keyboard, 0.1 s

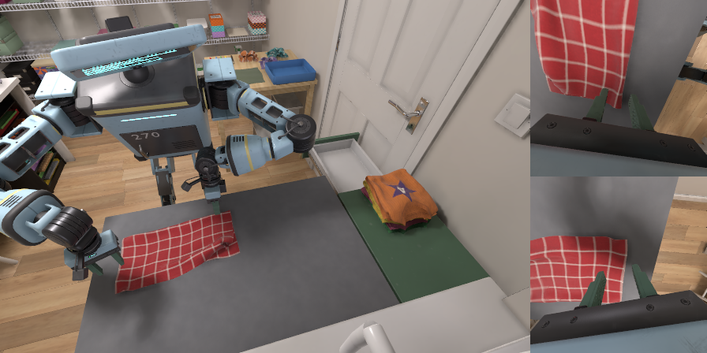R -450 698 301, 0 100 -1, -85 0 -53, 47. L -178 739 542, 3 99 -14, -21 15 97, 37. Base. Camera 1553, 0 73 69, 100 0 0

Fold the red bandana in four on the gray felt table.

L> d3 r4 s11 i1 j1 z3
